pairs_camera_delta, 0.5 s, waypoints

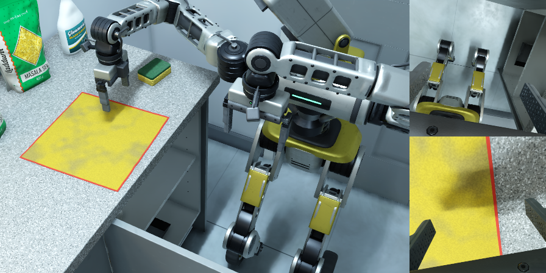R -253 -120 1342, 0 72 70, 33 -66 68, 110. L 104 -2 992, -1 71 70, -89 -32 31, 110. Camera 1832, 1 -71 -70

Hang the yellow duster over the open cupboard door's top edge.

R: position x=-1 y=+17 z=+10 rotation rx=+0.6 ry=+2.3 rz=+2.4 | L: position x=+0 y=+0 z=+0
